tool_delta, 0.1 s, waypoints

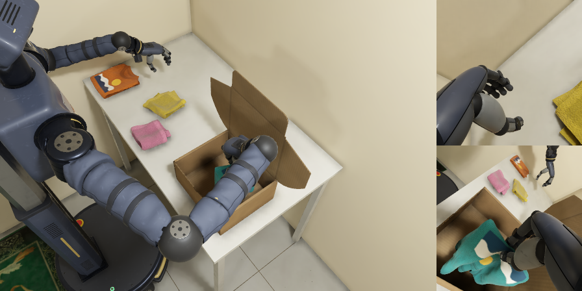R 49 919 593, 8 99 7, -66 0 75, 1, tips 14 35 125, 19 50 125, 4 51 125, -13 47 122, -28 48 109. L -250 1030 1172, 15 98 9, -85 17 -50, 50, tips 15 -14 125, 21 -79 125, 4 -79 125, -13 -80 122, -28 -82 109. Base. Camera 1933, 0 81 59, 100 0 0

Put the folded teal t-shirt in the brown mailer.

R503493524500500498499t503524491i501487495m501494497r500500499 L500500500500500499501t500500500i500499500m500500500r500500500l500500500 B500500501
